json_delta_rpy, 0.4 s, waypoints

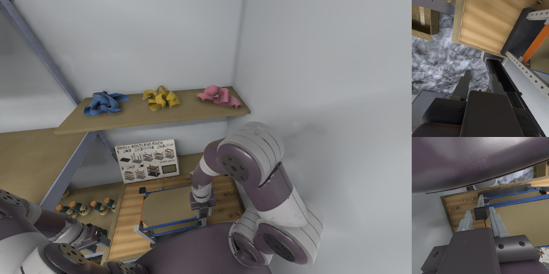R 216 -81 350, -18 3 -98, 14 99 0, 40. L 254 361 268, -13 -11 -99, 1 -99 11, 44. Base. Camera 20 -24 996, 69 -23 -69, -32 -95 0

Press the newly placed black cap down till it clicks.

{"right": {"position": {"x": -1.6, "y": -0.6, "z": 10.5}, "rotation": {"roll": -1.1, "pitch": -8.7, "yaw": 0.0}}, "left": {"position": {"x": -0.7, "y": -0.4, "z": 0.2}}, "base": {"forward": -0.2, "left": -0.1, "turn_left": 0.0}}
